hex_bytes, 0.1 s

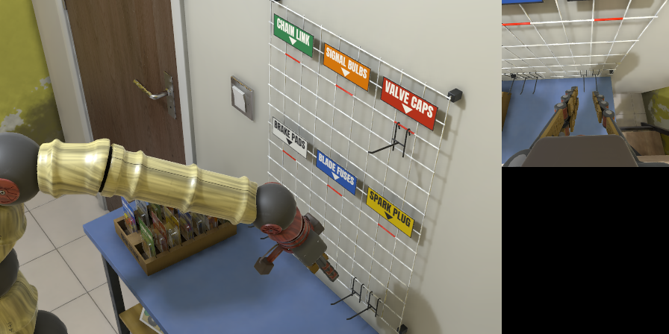R 136 983 877, 39 87 30, 60 0 -80, 31. Base. Camera 1249, -1 64 77, 100 1 0

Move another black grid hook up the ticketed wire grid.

7A57DE915800800800C3D800800800
